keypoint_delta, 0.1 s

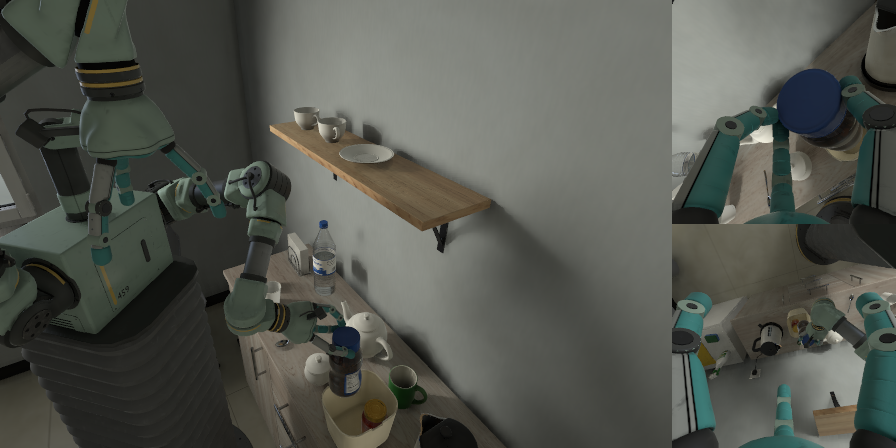R -234 234 418, 0 100 0, 25 0 97, 142, tips 0 -82 147, 71 41 147, -71 41 147. L 5 661 641, 79 53 30, 29 11 -95, 44, tips 0 67 150, 8 -10 148, -6 -8 147. Camera 1008, 0 51 86, 100 0 0

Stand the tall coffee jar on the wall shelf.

R499500500501499501501499501 L500466510498498508509502481t500478502i496508496m508516492
